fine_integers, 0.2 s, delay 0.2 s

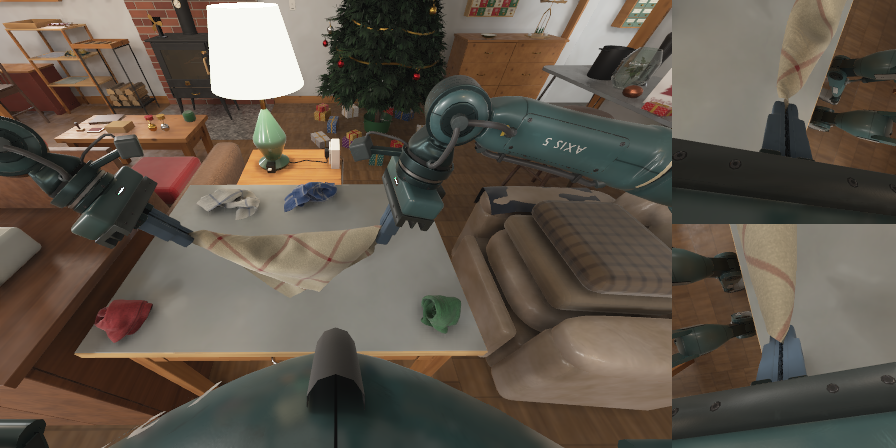R 391 -79 1013, -1 25 -97, 100 3 0, 2. L 387 254 1012, 10 -56 -82, -98 -18 0, 2. Base. Head 0 45. Camera 110 0 1320, 71 0 -71, 0 -100 0
39055,-7930,101342,-20479,-21147,-2618,180,38730,25371,101192,20645,-17137,6387,179,0,0,0,-6,7864

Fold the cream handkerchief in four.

39343,-8017,99070,-20478,-21146,-2621,288,38971,25359,98832,20640,-17140,6380,288,0,11,0,-7,7867
